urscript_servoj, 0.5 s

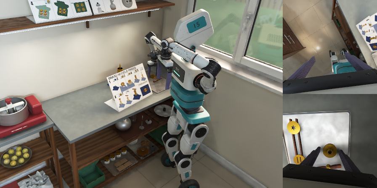R joints 126 62 109 85 -120 -43 -51, 32 -695 25, 0 0 -100, -98 -19 0, 82. L joints 151 38 -111 104 140 -99 61, 333 167 452, 0 0 -100, 0 -100 0, 128. Torso joints 401. Base. Camera 956 1436 1222, -30 -80 -52, -94 33 5
servoj([2.2045, 1.0842, 1.9025, 1.4827, -2.0966, -0.7570, -0.8968]) # right
rq_move(92) # right
servoj([2.6388, 0.6645, -1.9287, 1.8085, 2.4362, -1.7359, 1.0639]) # left
rq_move(0) # left
set_torso([0.401])
set_base([0.000, 0.000, 0.0000])

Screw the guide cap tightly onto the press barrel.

servoj([2.1942, 1.0997, 1.9258, 1.4721, -2.1003, -0.7401, -0.8938]) # right
rq_move(172) # right
set_base([0.000, 0.000, -0.0002])
